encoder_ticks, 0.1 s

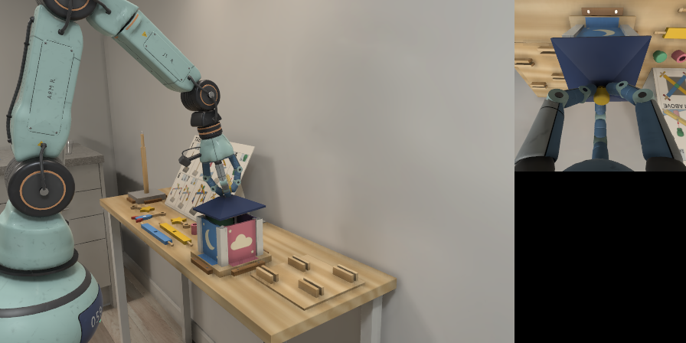R joints -29 -1 125 -11 35 -54, 351 183 192, 22 8 -97, -1 100 8, 18, tips 0 -15 146, 16 9 146, -15 9 145. Torso joints 231. Base. Camera 335 -856 462, 9 97 -21, 100 -10 -2
1723,2034,3469,1919,2443,1438,18,0,-15,146,16,9,146,-15,9,145,231,0,0,2048

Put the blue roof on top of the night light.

1726,2035,3471,1918,2439,1442,3,0,4,135,-7,-5,130,6,-3,132,231,0,0,2048
